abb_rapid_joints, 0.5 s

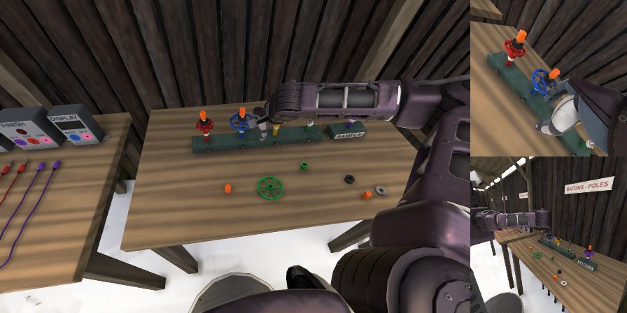R joints 102 65 -112 120 53 -61 70, 495 -233 147, 1 0 -100, 100 -4 1, 39, tips 12 14 104, 20 65 105, 6 65 105, -9 33 54, -18 33 50. Torso joints 697. Base. Camera 122 -27 561, 58 -20 -79, -33 -95 0
MoveAbsJ [101.9,64.8,-111.7,120.0,53.2,-60.6,69.7], vmax, fine, tool0;
g_MoveTo 38.6;
Set_thumb [12.3,13.9,104.0];
Set_index [20.0,64.9,105.2];
Set_middle [6.0,65.5,105.5];
Set_ring [-8.6,33.3,54.3];
Set_little [-18.2,32.8,49.8];
Set_torso [696.7];
Set_base [0.0,0.0,0.0];

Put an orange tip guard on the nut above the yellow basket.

MoveAbsJ [92.3,55.6,-114.4,132.1,36.0,-65.8,87.1], vmax, fine, tool0;
Set_thumb [12.5,14.0,104.0];
Set_index [20.6,64.8,105.1];
Set_middle [6.0,65.6,105.5];
Set_ring [-8.6,33.6,55.6];
Set_little [-18.1,32.4,49.7];
